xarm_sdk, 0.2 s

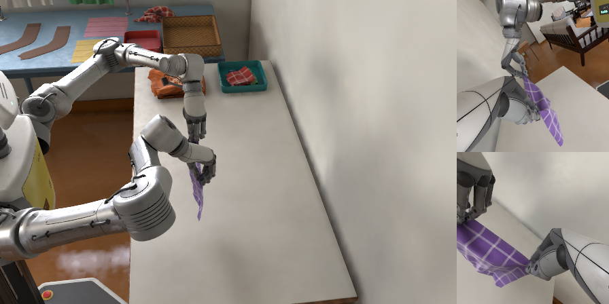R 578 35 281, 0 0 -100, 100 8 0, 0, tips 17 44 135, 18 58 136, 6 48 134, -11 51 131. L 569 219 280, 0 -10 -99, -7 99 -10, 0, tips 18 -46 135, 22 -58 137, 6 -53 135, -11 -51 131. Base. Camera 498 -952 1288, 12 73 -68, 99 -14 2
right.set_servo_cartesian([578.0, 34.6, 281.0, 179.9, 0.1, 94.3])
right.set_gripper_position(0)
right.move_thumb(17.4, 44.0, 134.9)
right.move_index(18.1, 57.8, 136.3)
right.move_middle(5.7, 47.9, 133.7)
right.move_ring(-11.1, 51.4, 131.4)
left.set_servo_cartesian([569.1, 218.5, 279.7, -174.0, -0.3, -176.0])
left.set_gripper_position(0)
left.move_thumb(17.7, -46.4, 135.4)
left.move_index(21.8, -58.1, 136.7)
left.move_middle(6.1, -53.2, 135.3)
left.move_ring(-11.4, -51.0, 131.0)
base.move(0.0, 0.0, 0.0)

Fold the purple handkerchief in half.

right.set_servo_cartesian([577.9, 34.5, 281.0, 179.9, 0.1, 94.3])
right.set_gripper_position(2)
right.move_thumb(20.5, 69.6, 123.9)
right.move_index(21.4, 38.0, 128.5)
right.move_middle(5.7, 43.5, 131.7)
right.move_ring(-11.1, 51.9, 131.3)
left.move_thumb(20.9, -72.9, 124.4)
left.move_index(21.3, -39.9, 130.2)
left.move_middle(5.7, -45.7, 131.2)
